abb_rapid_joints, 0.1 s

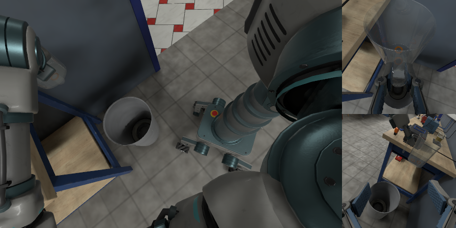R joints 42 41 -23 122 93 -63 132, 467 -77 621, 24 91 -34, 91 -9 39, 96. L joints 73 54 -61 122 45 -77 -125, 580 205 583, 75 -11 -65, -15 -99 -1, 20. Torso joints 301. Base. Camera 160 257 842, 21 -23 -95, -91 -40 -10
T_ROB_R: MoveAbsJ [42.2,41.4,-23.1,121.9,93.4,-63.0,132.3], vmax, fine, tool0;
T_ROB_R: g_MoveTo 96.0;
T_ROB_L: MoveAbsJ [73.2,53.6,-60.7,122.1,44.6,-77.2,-125.3], vmax, fine, tool0;
T_ROB_L: g_MoveTo 20.2;
Set_torso [301.0];
Set_base [0.0,0.0,0.0];

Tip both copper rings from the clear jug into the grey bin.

T_ROB_R: MoveAbsJ [42.2,41.5,-23.2,122.4,93.1,-62.9,132.9], vmax, fine, tool0;
T_ROB_L: MoveAbsJ [73.0,54.1,-60.5,122.7,44.4,-76.9,-125.1], vmax, fine, tool0;
T_ROB_L: g_MoveTo 0.7;
Set_base [15.8,-6.7,-0.2];
